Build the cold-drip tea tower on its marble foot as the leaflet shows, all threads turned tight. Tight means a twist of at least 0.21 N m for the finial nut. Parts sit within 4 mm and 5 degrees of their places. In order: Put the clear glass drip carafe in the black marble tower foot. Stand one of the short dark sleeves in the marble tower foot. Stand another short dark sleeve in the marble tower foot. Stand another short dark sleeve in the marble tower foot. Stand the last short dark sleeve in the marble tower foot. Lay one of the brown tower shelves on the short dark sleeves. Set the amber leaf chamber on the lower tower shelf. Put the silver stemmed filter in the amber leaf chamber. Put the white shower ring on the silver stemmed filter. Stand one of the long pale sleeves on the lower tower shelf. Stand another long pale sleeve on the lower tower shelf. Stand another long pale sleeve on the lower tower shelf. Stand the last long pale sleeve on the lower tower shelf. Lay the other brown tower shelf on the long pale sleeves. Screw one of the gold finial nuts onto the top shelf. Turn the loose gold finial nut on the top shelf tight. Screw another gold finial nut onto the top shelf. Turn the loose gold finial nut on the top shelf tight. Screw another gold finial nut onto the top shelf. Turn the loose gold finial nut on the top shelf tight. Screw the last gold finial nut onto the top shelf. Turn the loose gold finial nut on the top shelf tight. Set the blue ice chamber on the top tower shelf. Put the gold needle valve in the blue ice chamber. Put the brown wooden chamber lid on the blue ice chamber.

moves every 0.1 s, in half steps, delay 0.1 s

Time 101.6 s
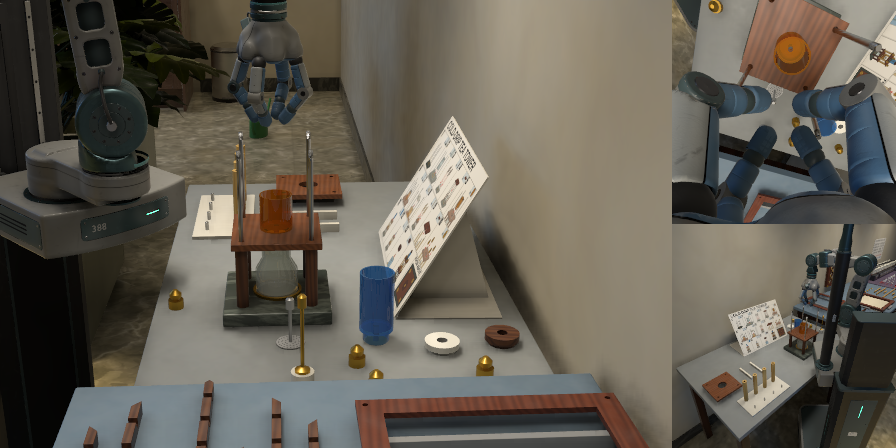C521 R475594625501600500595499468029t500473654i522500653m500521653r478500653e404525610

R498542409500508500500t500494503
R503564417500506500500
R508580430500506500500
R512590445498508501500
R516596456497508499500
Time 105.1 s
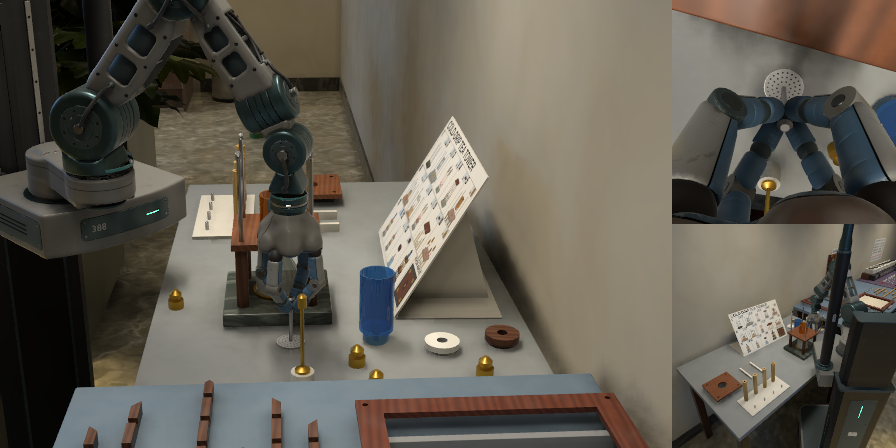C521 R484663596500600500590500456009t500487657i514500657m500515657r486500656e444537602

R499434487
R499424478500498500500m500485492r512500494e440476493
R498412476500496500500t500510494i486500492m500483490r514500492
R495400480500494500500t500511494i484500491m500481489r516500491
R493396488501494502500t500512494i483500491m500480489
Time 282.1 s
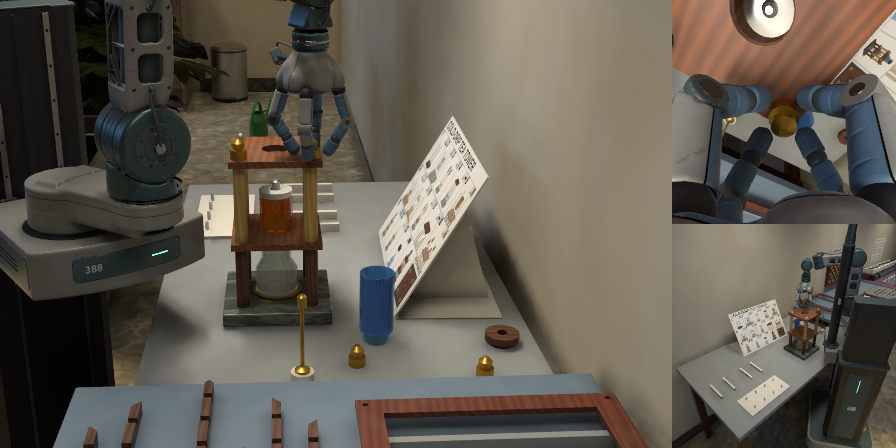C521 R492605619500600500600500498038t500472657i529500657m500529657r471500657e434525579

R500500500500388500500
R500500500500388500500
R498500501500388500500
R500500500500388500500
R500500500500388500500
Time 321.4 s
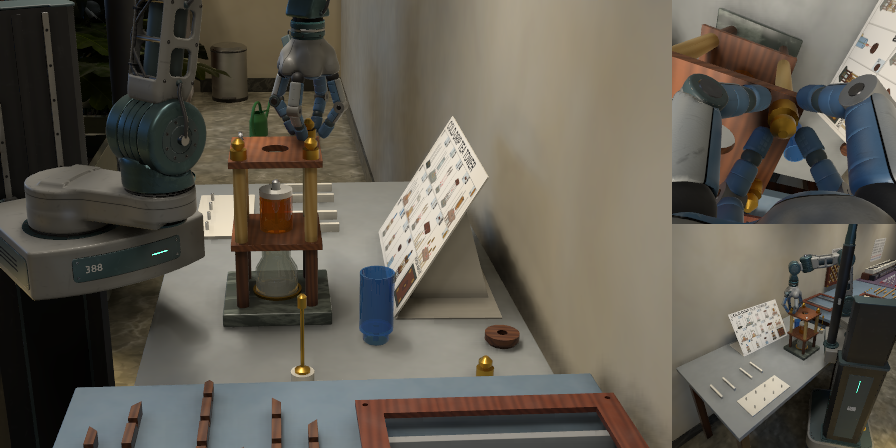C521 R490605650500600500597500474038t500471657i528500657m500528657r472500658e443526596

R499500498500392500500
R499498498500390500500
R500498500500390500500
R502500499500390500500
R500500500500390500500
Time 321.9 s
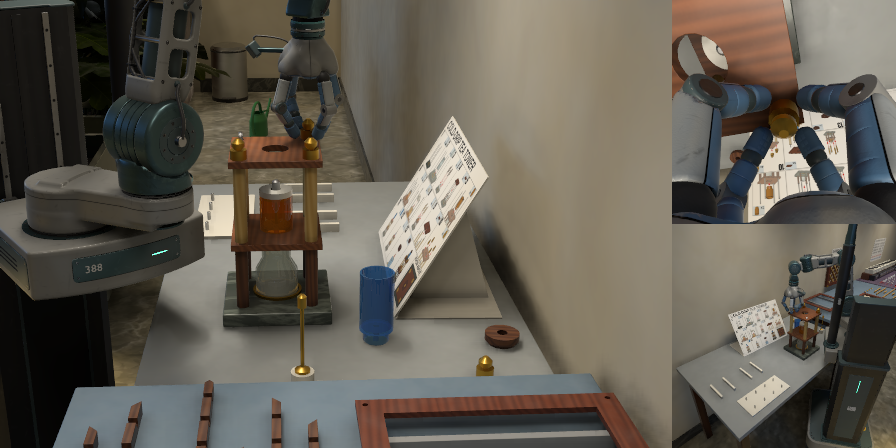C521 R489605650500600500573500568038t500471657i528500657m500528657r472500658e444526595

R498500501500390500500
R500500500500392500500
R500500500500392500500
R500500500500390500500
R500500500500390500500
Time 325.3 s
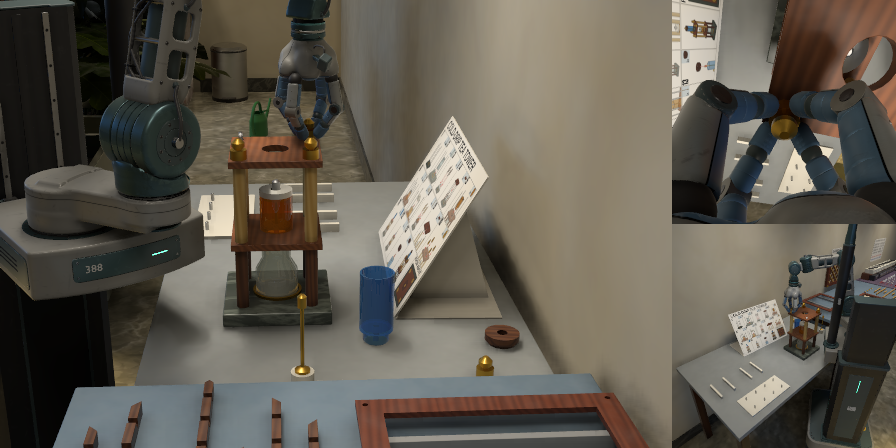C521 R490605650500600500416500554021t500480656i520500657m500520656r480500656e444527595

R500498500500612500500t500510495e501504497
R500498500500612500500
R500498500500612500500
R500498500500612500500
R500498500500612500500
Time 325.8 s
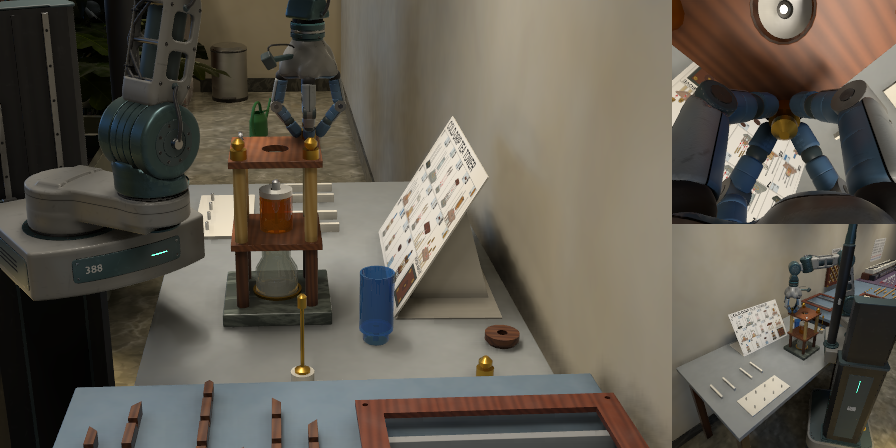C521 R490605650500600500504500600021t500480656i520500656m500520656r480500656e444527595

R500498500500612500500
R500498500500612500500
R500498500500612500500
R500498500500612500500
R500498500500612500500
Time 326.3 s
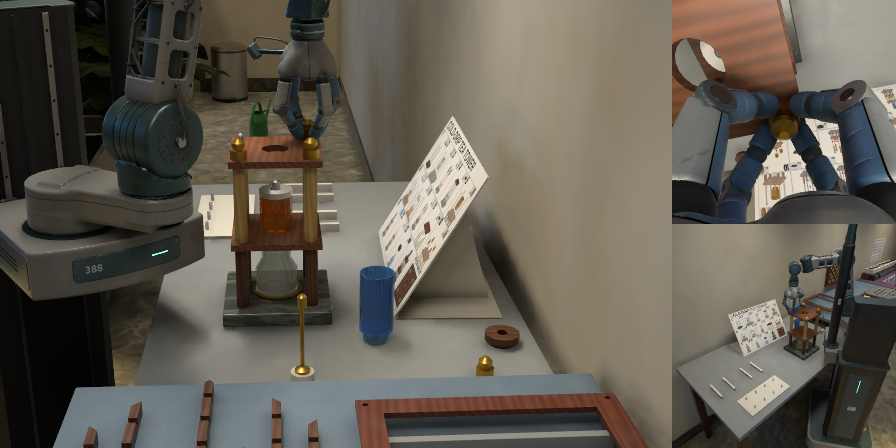C521 R489605649500600500588500548021t500480656i520500656m500520656r480500656e444527595

R500498500500612500500
R500498500502612499500
R500498500502612499500
R500498500500612500500
R500498500500610500500
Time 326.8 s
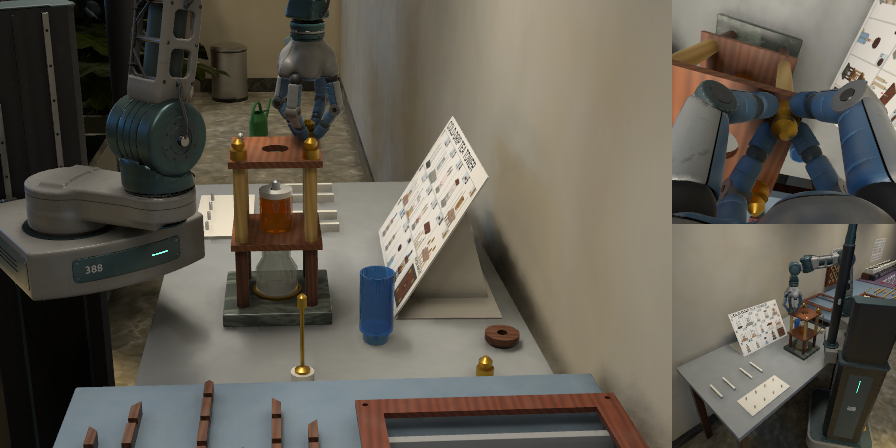C521 R489606650500600500586500449021t500480656i520500656m500520656r480500656e443526596

R500498500500610500500
R500498500500612500500
R500498500500612500500
R500498500500612500500e501500497
R500498500500604500500
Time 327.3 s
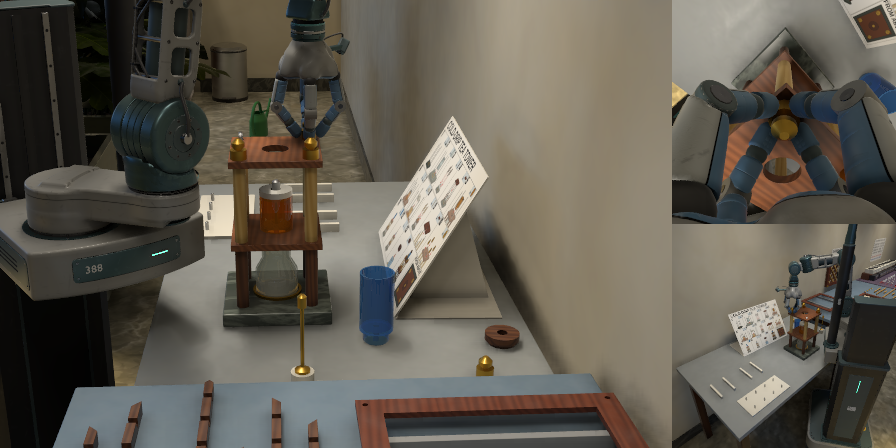C521 R489606650500600500501500400021t500480656i520500656m500520656r480500656e443526596

R500498500500566500500
R500498500500526500500i484501492r516501492
Rt500509496i486501493m500487493r513501493
Rt500507497i489501495m500490495r510501495
Ri489501495r510501495
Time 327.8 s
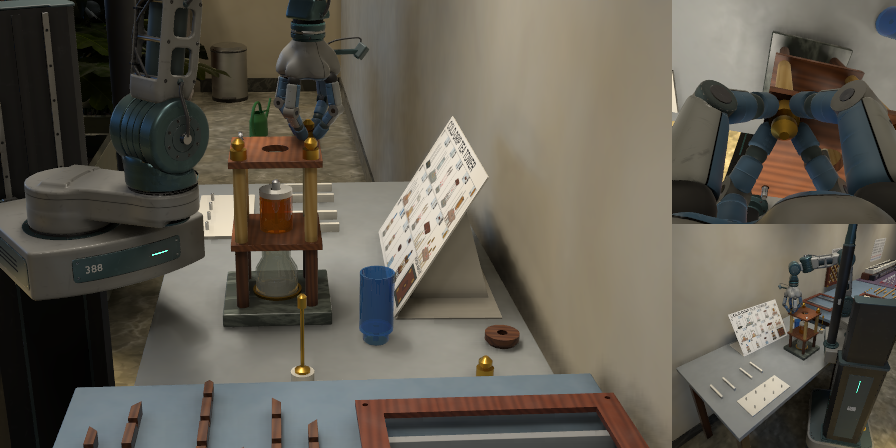C521 R489606650500600500452500412022t500480656i520500656m500521656r480500656e443526596

Ri489501495m500489495r511501495
Ri489501495r511501495
R500496500
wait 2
R500496500500498500500t500504499i494501498m500494498r505501498
R500496500500492500500t500499500i501500500m500499500r501500500
R500496500500480500500t500498500i502500500m500502500r498500500
R499496498500464500500t500496500i504500500m500504500r496500500
R499498498500434500500t500494500i506500500m500506500r494500500
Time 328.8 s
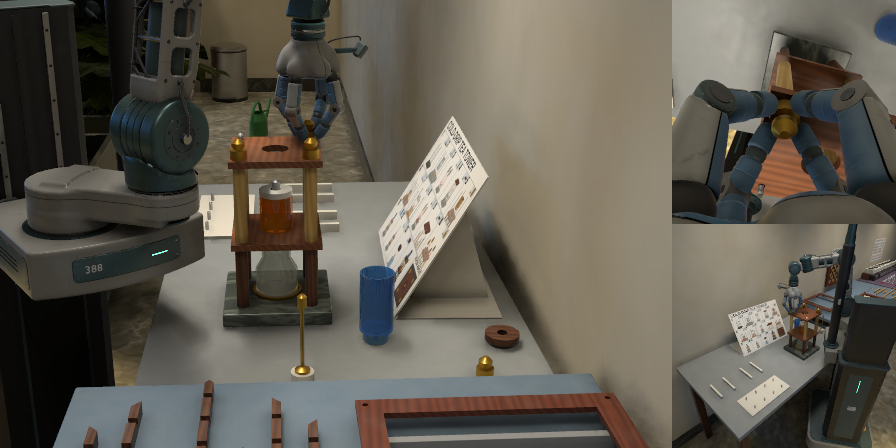C521 R490605650500600500458500409024t500479657i522500657m500522657r478500657e443526596

R499500498500408500500r494500500
R500500500500394500500t500496500i504500500
R500500500500390500500t500498501
R500500500500390500500
R500500500500392500500
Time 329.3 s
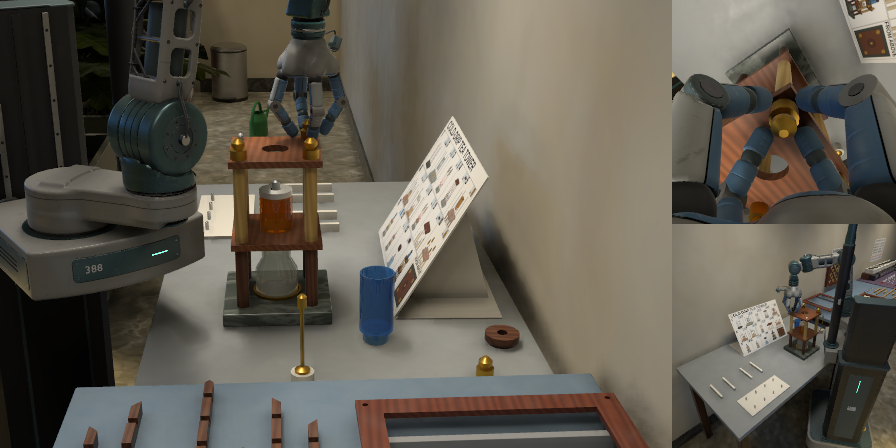C521 R490605650500600500538500407037t500472657i528500657m500528657r472500657e443526596

R498500501500392500500t500499500
R500500500500392500500
R499500498500390500500
R500500500500390500500
R500500500500392500500
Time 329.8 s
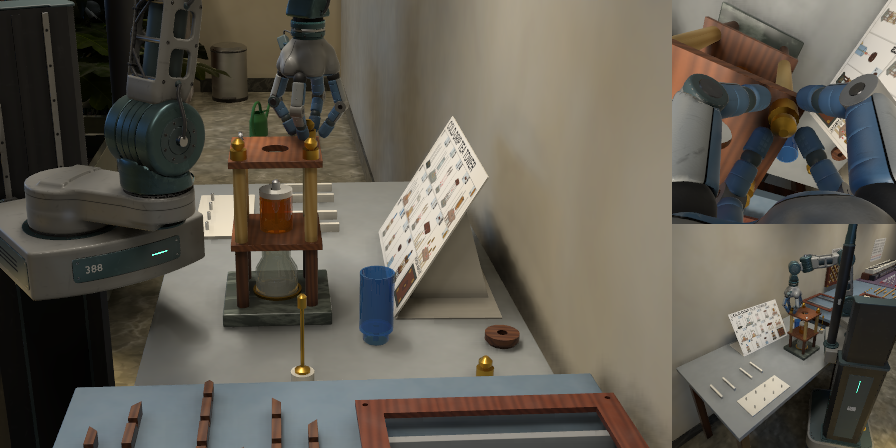C521 R489605650500600500600500493038t500471657i528500657m500528657r472500657e444526595

R500500500500392500500
R500498500500390500500
R500498500500390500500
R500500500500392500500
R500500500500392500500
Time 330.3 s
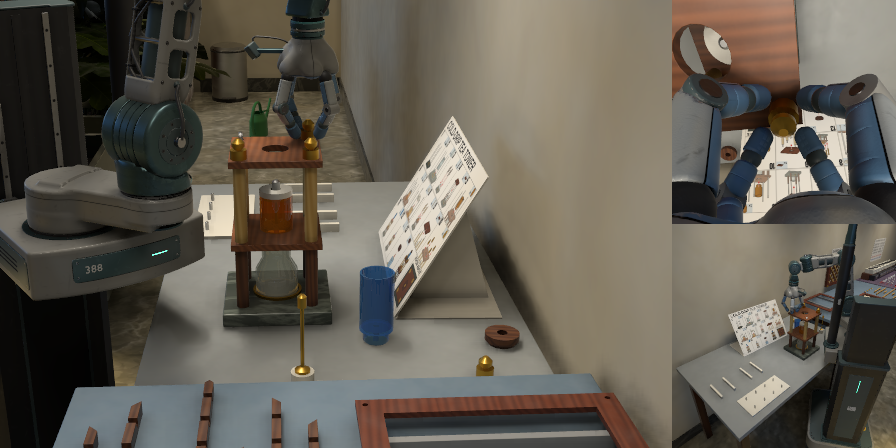C521 R489605650500600500567500575038t500471657i528500657m500528657r472500657e444527595

R500500500500390500500
R500500500500390500500
R500500500500392500500
R500500500500392500500
R499500498500390500500
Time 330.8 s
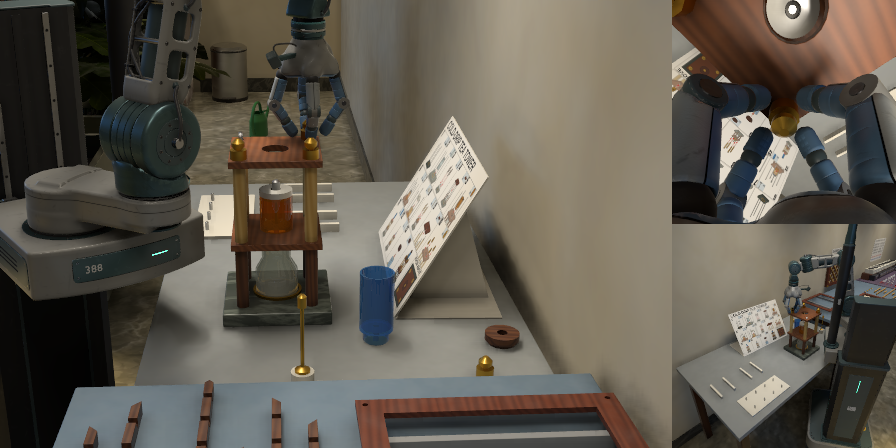C521 R490605650500600500463500593038t500471657i528500657m500528657r472500657e444527595

R497500499500390500500
R498500501500392500500
R500500500500392500500
R500500500502390499500
R499498498502398499500
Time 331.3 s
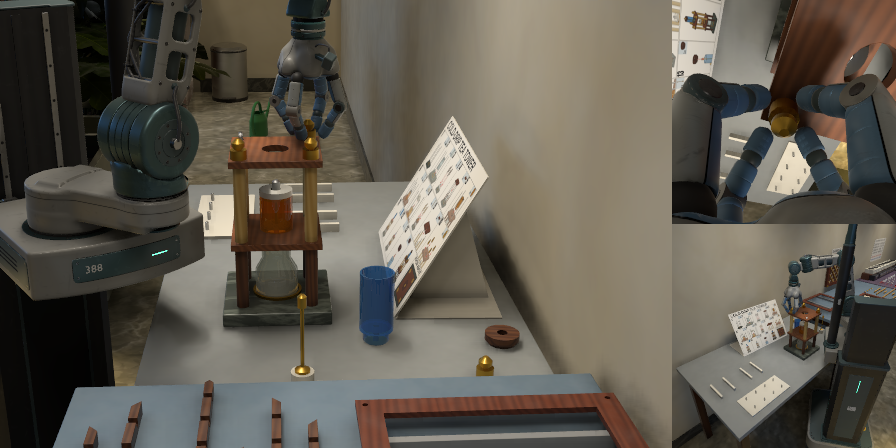C521 R489605650499600500402499518038t500471657i528500657m500528657r472500657e445527595

R500498500500436500500
R500500500500476500500
hold
hold
R500498500499504498500t500506500i495500500m500496500r505500500
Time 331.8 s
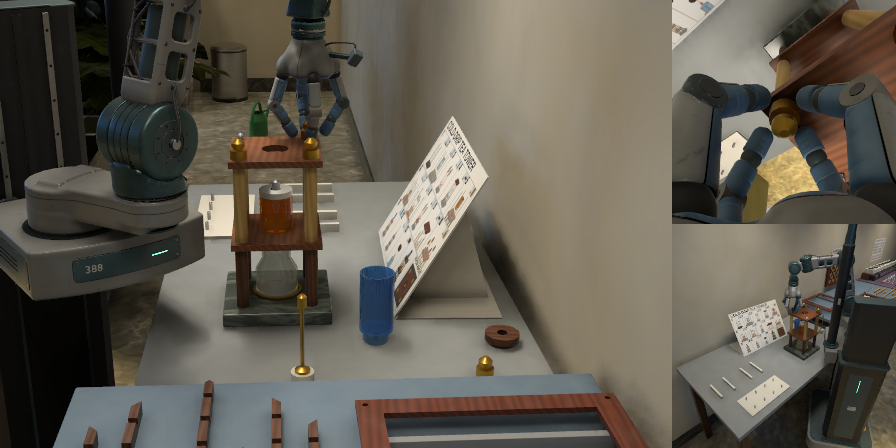C521 R489605650500600500402500479038t500471657i528500657m500528657r472500657e444527594

R500500500499508498500t500510500i491500500r509500500
R500500500500510500500t500505500i496500500m500496500r506500500
R500500500500516500500t500505500i496500500m500496500r504500500
R500500500500550500500t500500499i501500500m500496500r499500500
R500500500500588500500m500496500
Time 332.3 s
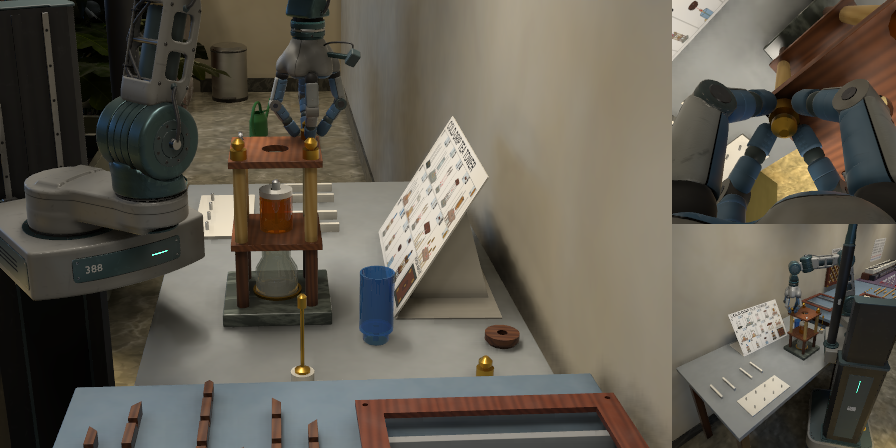C521 R490605650500600500401500487027t500478658i523500657m500524657r478500657e444527595

R499500498500606500500t500504498i494500498m500496498r505500498
R500500500500610500500t500510496i485500494m500487494r514500494
R500500500500612500500t500515494i478500489m500480489r522500489
R500500500500612500500t500515493i478500488m500478488r522500488
R500498500500610500500
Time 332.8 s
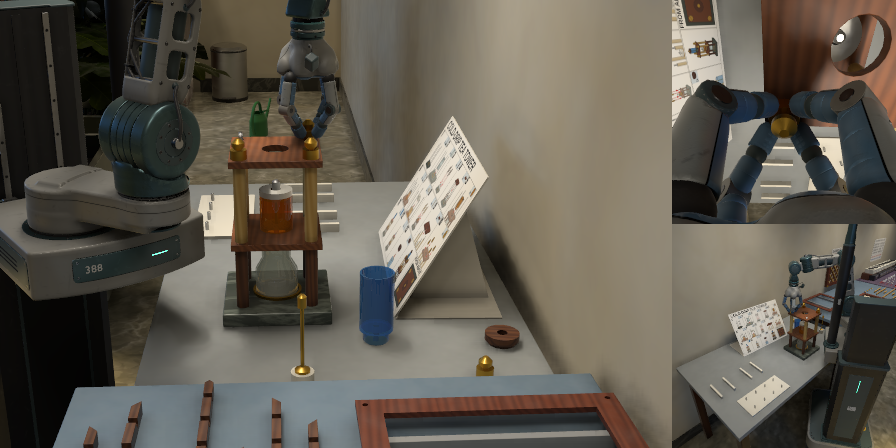C521 R490605649500600500430500571021t500480656i520500656m500520657r480500656e444527595

R500498500500610500500
R500500500500610500500
R500498500500610500500
R500498500500612500500
R500500500500612500500
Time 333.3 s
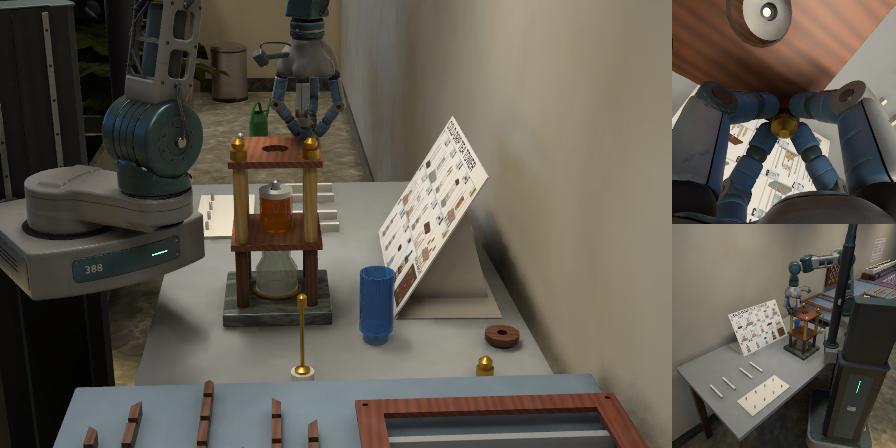C521 R489605649500600500524500597020t500481656i520500656m500520656r480500656e444527595

R500498500500610500500e502504496
R500498500500610500500
R500500500502610499500
R500500500502612499500
R500498500500612500500
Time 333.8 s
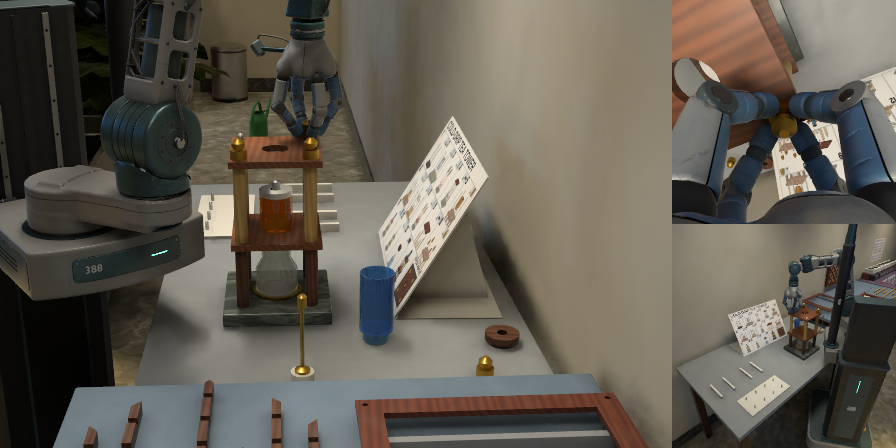C521 R489605650500600500595500530020t500481656i519500656m500520656r480500656e444527595

R500498500500610500500
R500498500500610500500
R500498500502612499500
R500500500500612500500t500510495i486501493m500487493r514501493
R500498500500604500500t500511495i484501492m500484492r517501492
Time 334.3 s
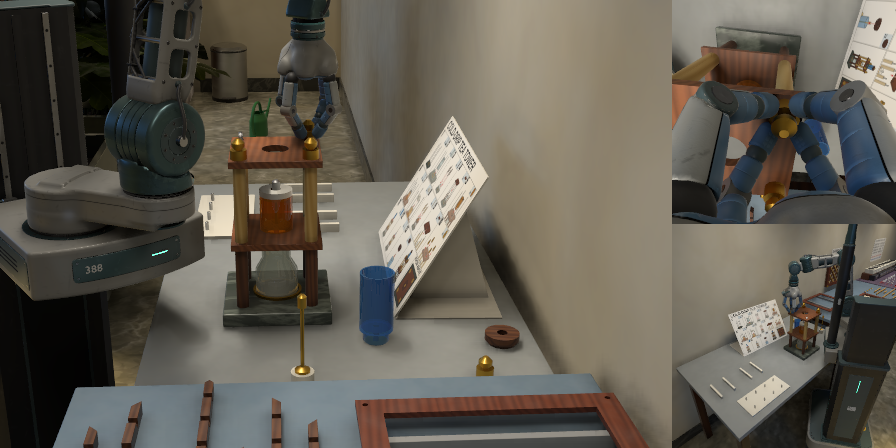C521 R489605650500600500575500434020t500481656i520500656m500520656r480500656e444526595

R500498500500568500500t500513494i481501490m500482490r519501490
Rt500514493i479501488m500478488r522501488
Ri479501488r523501487
Ri479501488m500478488r523501487
Rt500511495i484501492m500483492r518501491
Rt500504499i495500498m500494498r506500498
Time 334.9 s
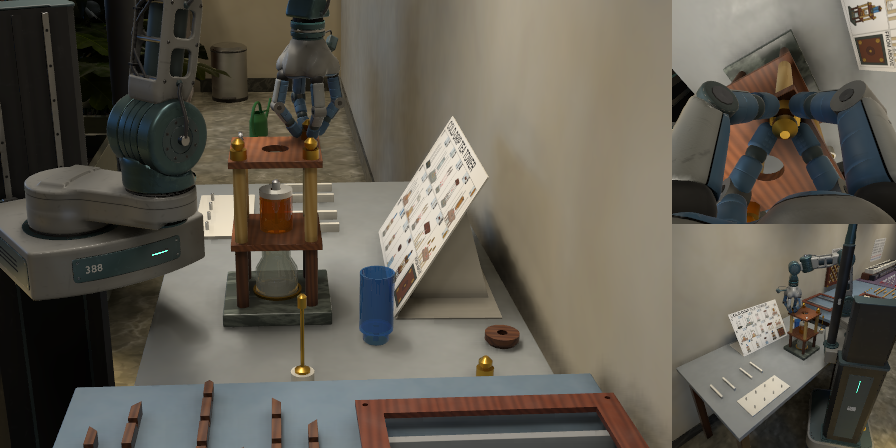C521 R489605650500600500536500407022t500481656i520500656m500522657r479500657e443526596

R501498497t500499500i501500500m500501500r499500500
Rt500497500i503500500m500503500r497500500
Rt500495499i505500499m500505499r495500499
Rt500489500i510500500m500510500r490500500
Rt500488500m500507500r492500500
Rt500493501i506500501
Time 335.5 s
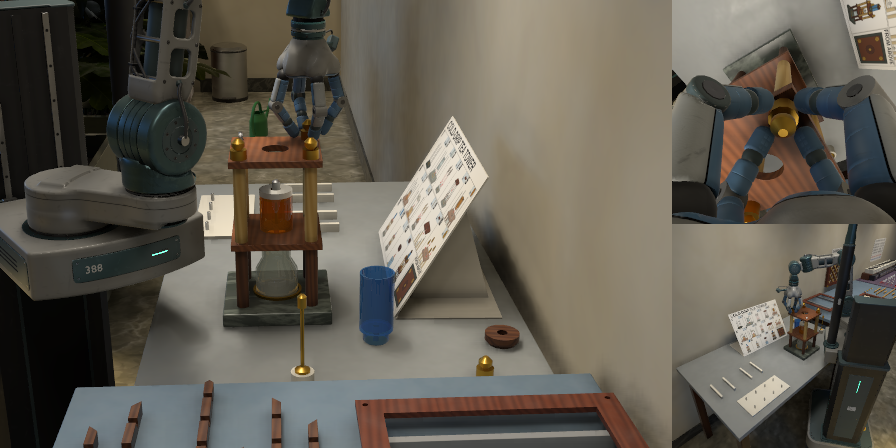C521 R490605650500600500535500406039t500472657i527500657m500529657r471500657e443526596

Rt500499500
R498500501
Rt500501500
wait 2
R500478500t500491500i509500500m500509500r492500500
R500456500
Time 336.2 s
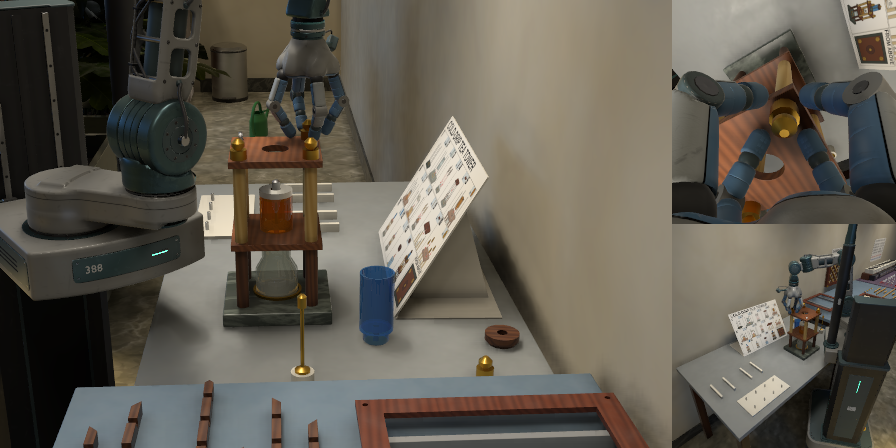C521 R489605650500600500535500406045t500468657i531500657m500532657r468500657e443526596

R503448498m500507500r493500500
R513454490
R533468476
R554484462
R572500449
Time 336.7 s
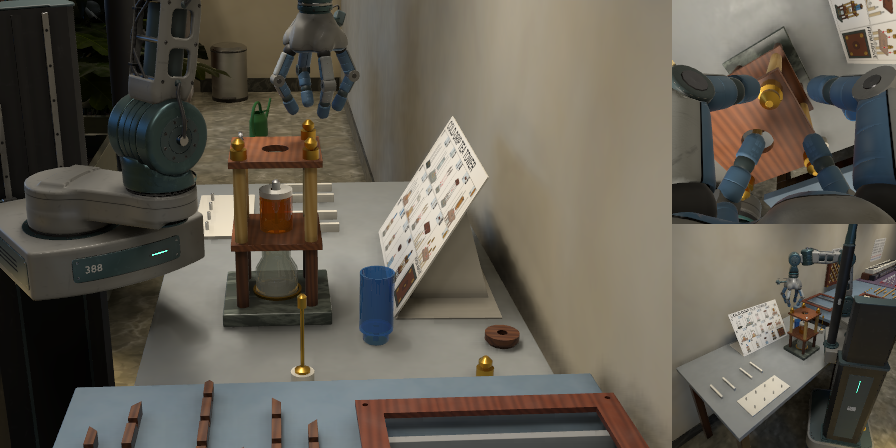C521 R494593647500600501535500406062t500459657i540500657m500540657r460500657e443526595

R581512441
R581526437
R577536434
R573546434
R567554436
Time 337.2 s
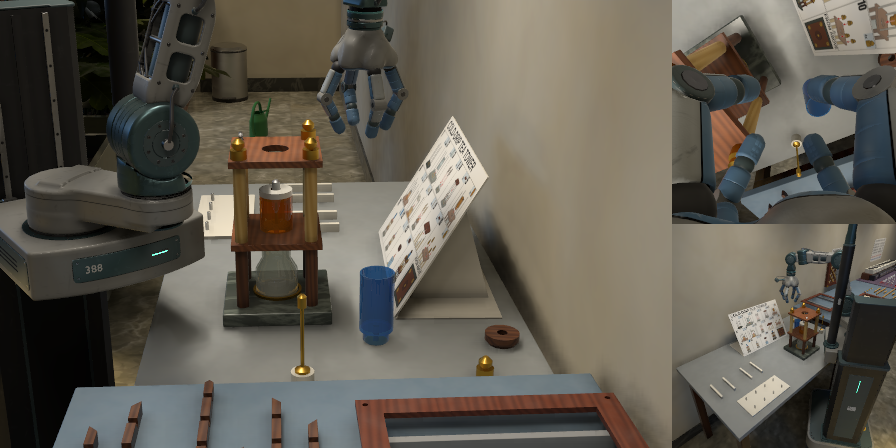C521 R515599630499600500535501406062t500459657i540500657m500540657r460500657e452528594

R561562434499498498500
R555566436499496498500
R552570438
R547574438501496497500
R544576437501496497500
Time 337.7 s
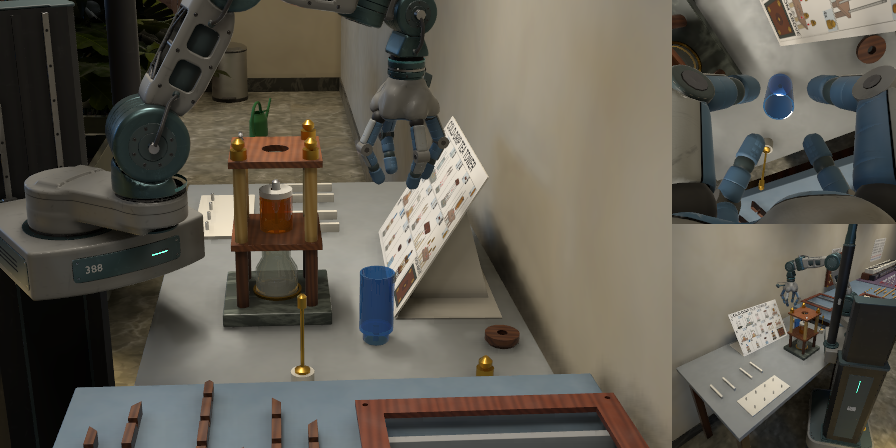C521 R531617613499600500537500407062t500459657i540500657m500540657r460500657e464534591

R544576437499496498500
R543576438499496498500
R542576436499496498500
R541576435501496497500e542548469
R543574435501496497500
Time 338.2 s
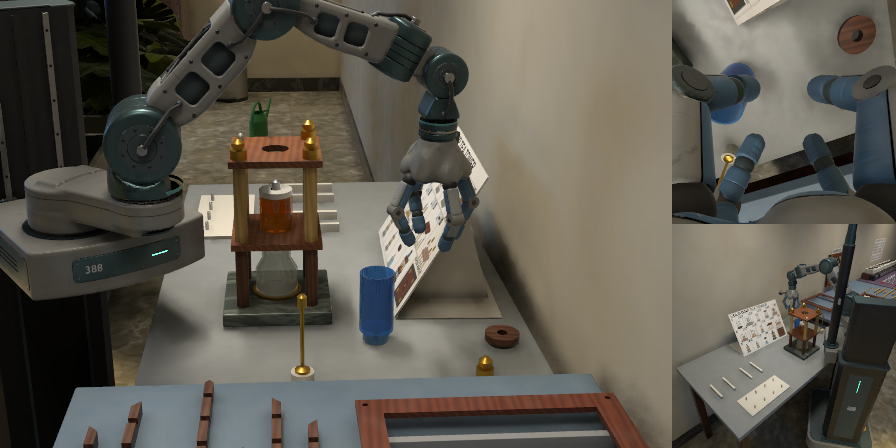C521 R542637596499600500541500409062t500459657i540500657m500540657r460500657e476543586

R543574435499496498500
R544574437499496498500
R544572437
R544568437
R541562446
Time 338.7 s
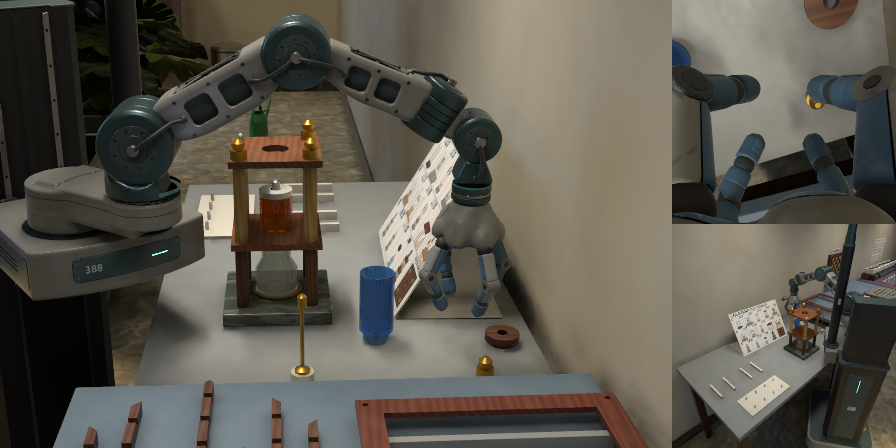C521 R554656579499600500543501410062t500459657i540500657m500540657r460500657e488559579

R535554457
R525544472
R515534482
R508518493
hold
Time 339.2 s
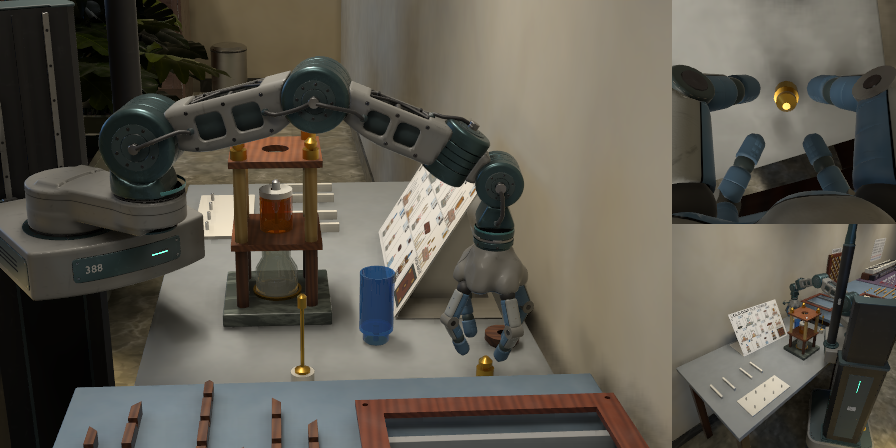C521 R561669570499600500543500410062t500459657i540500657m500540657r460500657e496573575

hold
hold
R500514500t500505500i494500500m500494500r506500500
R500530500t500511500i488500500m500488500r512500500
R500540500t500511500i488500500m500488500r512500500
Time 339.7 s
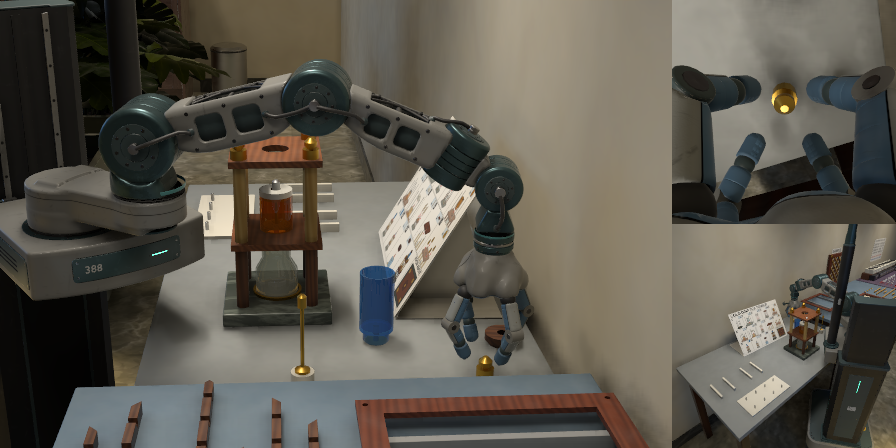C521 R561671570500600500543500410057t500462657i538500657m500538657r462500657e496574575

R500540500t500511500i488500500m500488500r512500500
R500534500t500511500i488500500m500488500r512500500
R501526502t500501500i498500499m500498499r502500499
Rt500505498i492500497m500492497r509500497
R500504500t500501500i498500500m500498500r502500500
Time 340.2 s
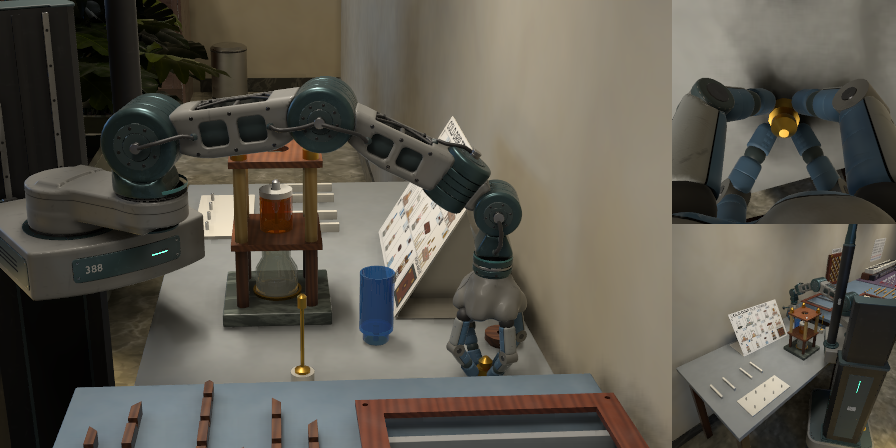C521 R561680570500600500543500410029t500475657i524500657m500523657r477500657e498581575

Rt500507498i491500497m500491497r509500497
Rt500509496i485500493m500485493r515500493
Rt500512494i480500490m500482490r519500490
Rt500511495m500483491
Ri482500491
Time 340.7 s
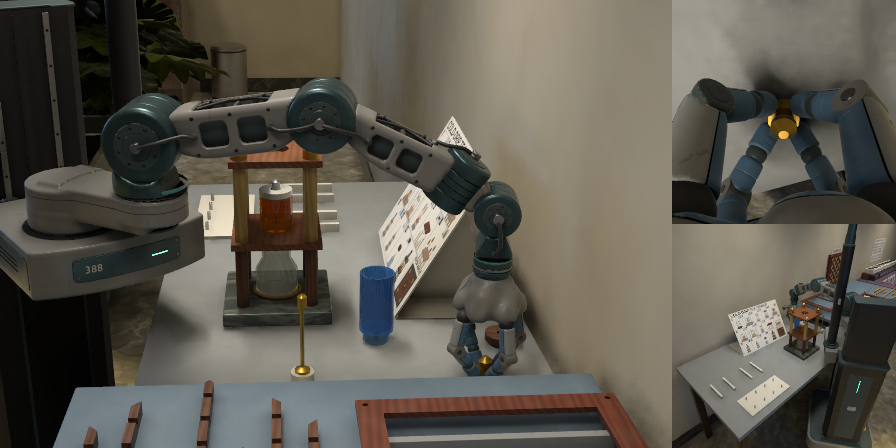C521 R561680570500600500543500410021t500479656i520500656m500519656r480500656e498581575

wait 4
R502498499
hold
R500498500
hold
hold
R499474498
R497448502
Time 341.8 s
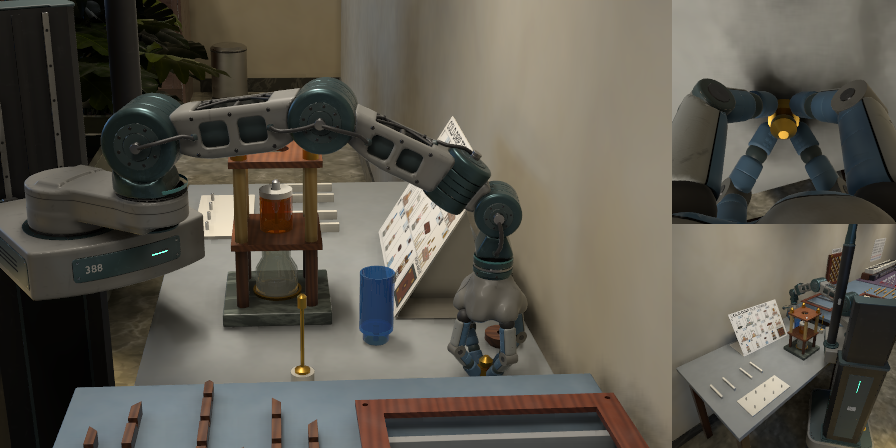C521 R562680570500600500543500410021t500479656i520500656m500519656r480500656e498581575

R482428513500498500500
R468418525500494500500
R457410534500494500500
R451410540501494502500
R448412546501494502500
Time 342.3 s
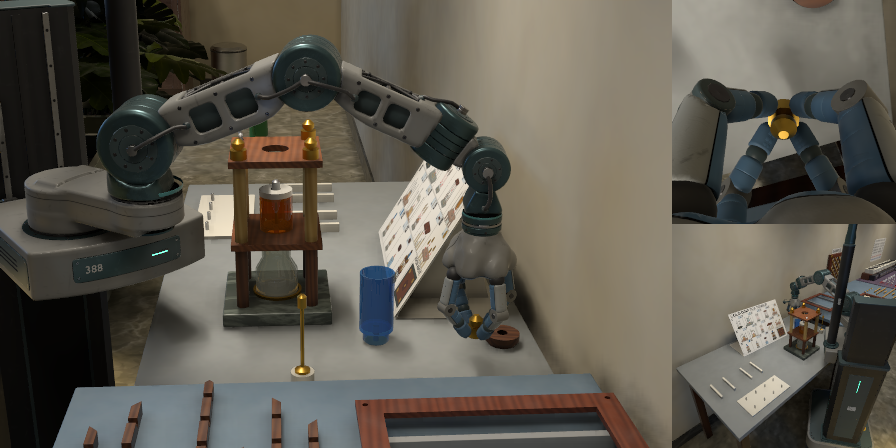C521 R556661574501600500546499411021t500479656i520500656m500519656r480500656e491563576

R448412549501494502500e447434512
R448412553499494503500
R448416553499494503500
R448418558501494502500
R449420560501494502500
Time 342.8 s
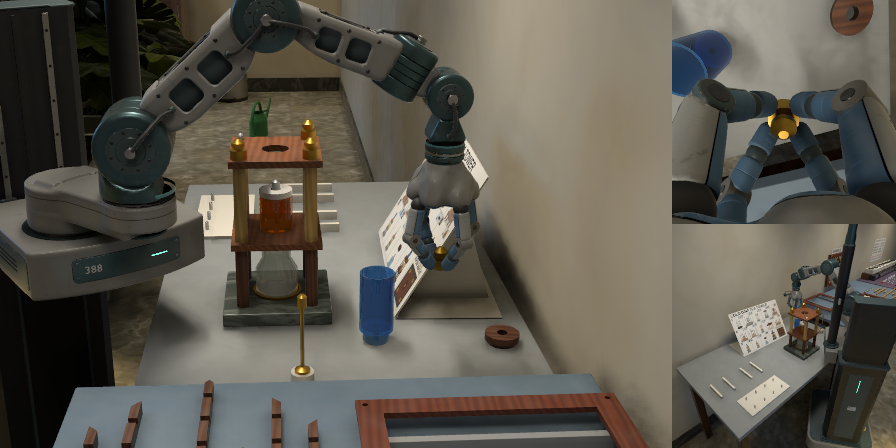C521 R542638587501600499551499414021t500479656i520500656m500519656r480500656e476544580

R448422562501494502500
R446424566499494503500
R444426567499494503500
R443428570501494502500
R442432571501494502500
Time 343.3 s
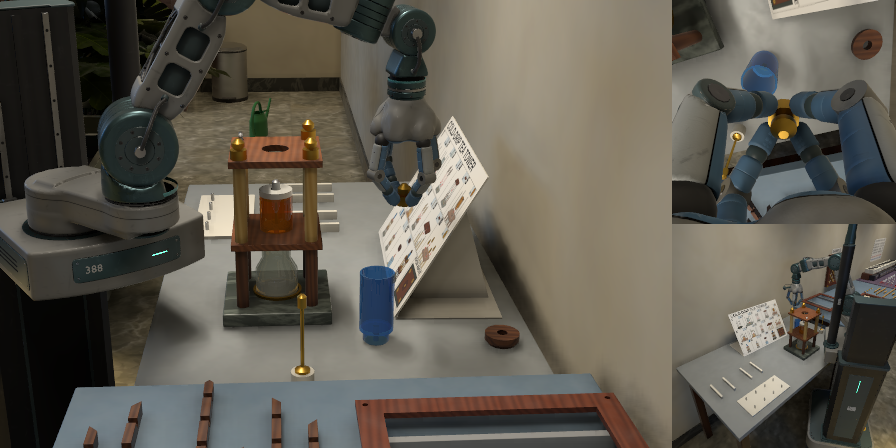C521 R528618604501600499555499417021t500479656i520500656m500519656r480500656e461533585

R440436572499494503500
R436440572499494503500
R433444571501494502500
R427450570501494502500
R423454570499494503500
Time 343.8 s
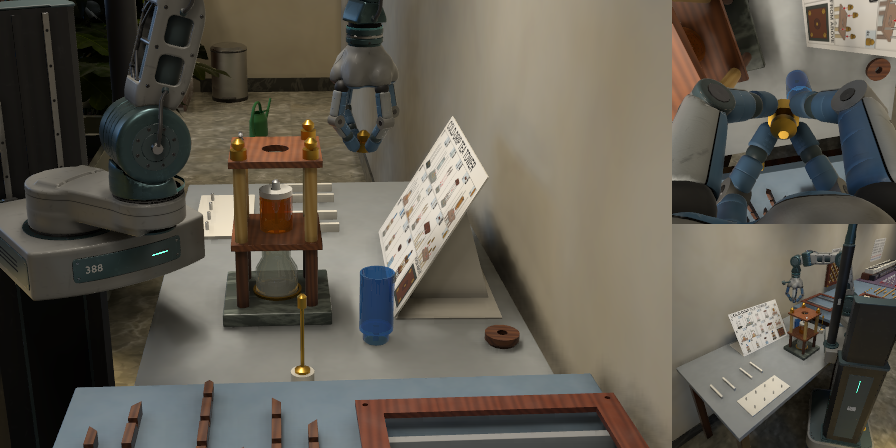C521 R512601622501600500560499420021t500479656i520500656m500519656r480500656e448527588

R419460568499494503500
R414468564501494502500
R408476556501494502500
R402480550501494502500
R398488543501494502500
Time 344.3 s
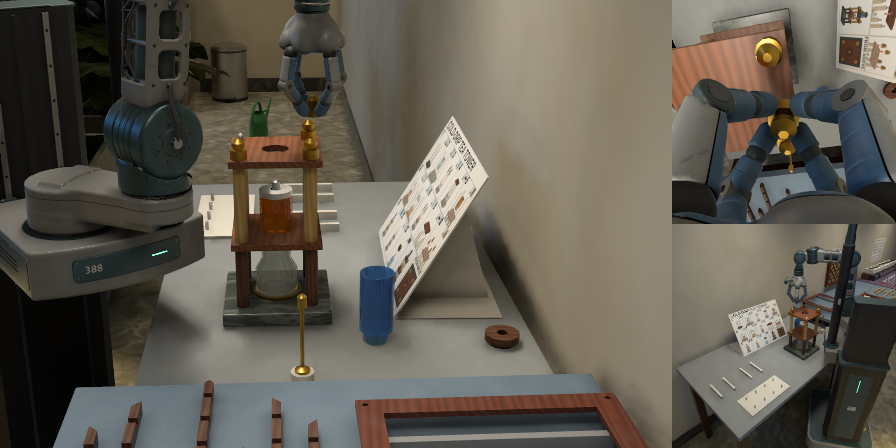C521 R489592639501600500564500423021t500479656i520500656m500519656r480500656e438525588

R397496534499494503500
R407506524498494501500
R421512516
R442518508501496502500
R464518505501490502500
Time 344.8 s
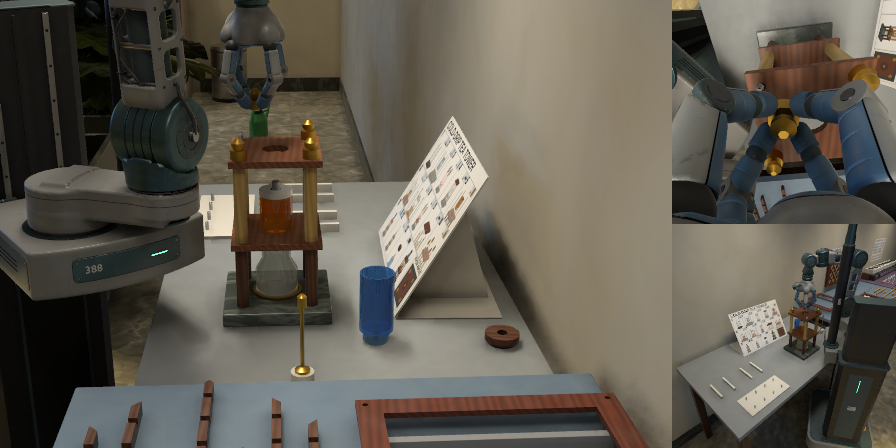C521 R465592647501600499568499426021t500479656i520500656m500519656r480500656e433525582

R483512503501454502500
R494504501499414503500
R500500500499396503500
R502500499501392502500
R500500500500392500500
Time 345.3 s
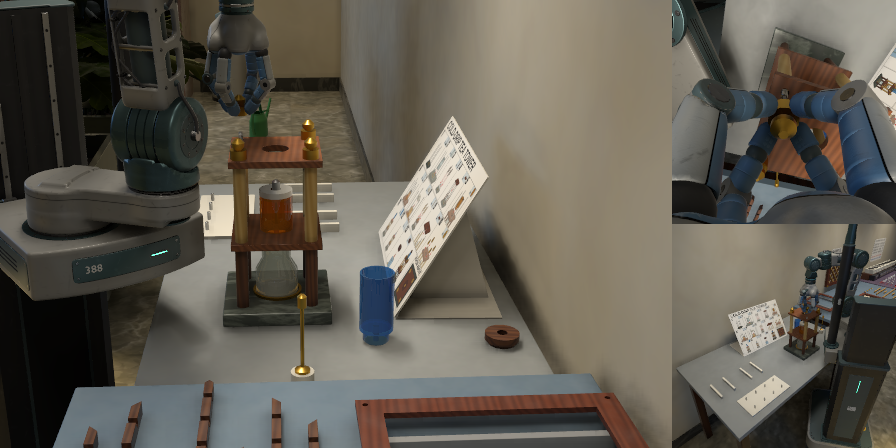C521 R460594647500600500596500471021t500479656i520500656m500519656r480500656e433525581

R500498500500392500500
R500498500500392500500
R500500500500392500500
R500500500500392500500
R500498500500392500500
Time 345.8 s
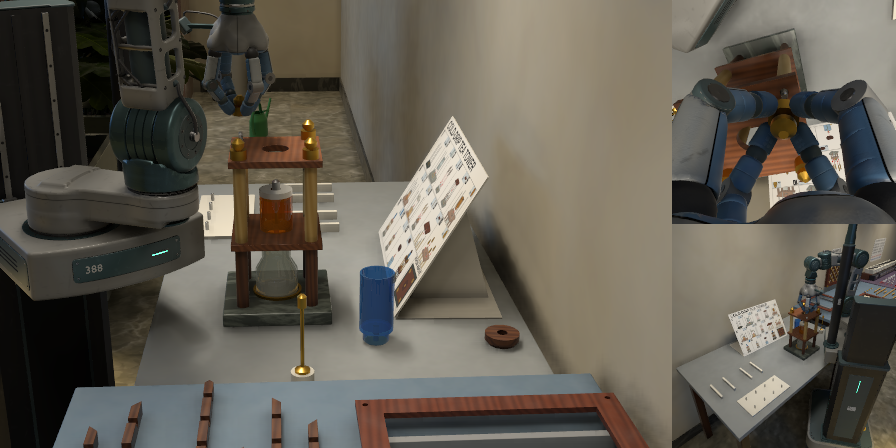C521 R460594647500600500576500565021t500479656i520500656m500519656r480500656e433525580

R500498500500392500500
R498500501500392500500t500509496i481500490m500484492
R498500501500392500500
R500500500500392500500
R499498498500392500500
